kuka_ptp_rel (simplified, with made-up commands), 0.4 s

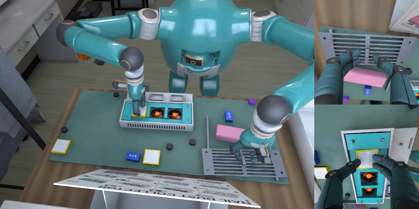R joints 115 85 -68 123 -77 92 65, 440 -228 868, 1 0 -100, -100 -3 -1, 27, tips 0 -23 145, 12 21 146, -12 21 146. L joints 130 56 -89 79 -74 87 -37, 603 147 865, 0 0 -100, 6 -100 0, 26, tips 0 22 145, 12 -21 147, -12 -21 147. Torso joints 323. Base. Camera 966 -76 1519, -64 -10 -76, -11 99 -3

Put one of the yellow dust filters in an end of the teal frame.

R: PTP_REL {A1 0.48, A2 -0.04, A3 0.37, A4 -0.11, A5 0.57, A6 0.58, A7 0.14}
R: GRIP(27.3)
L: GRIP(26.5)
